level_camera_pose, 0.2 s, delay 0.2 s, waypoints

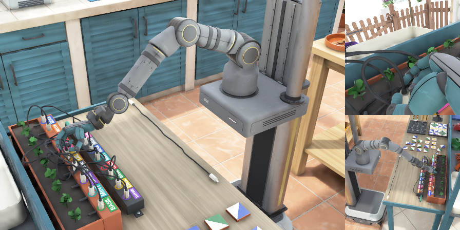R -320 729 923, -24 56 -79, -96 0 29, 9, tips 15 24 90, 14 55 91, 5 36 63. Base. Camera 841, 0 54 84, 100 0 0
R420682481476556421404500529009t500500500i500500500m500500500 B500500500

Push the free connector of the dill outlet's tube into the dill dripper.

R420683481476555420404499529002t500504500i501493500 B500499500
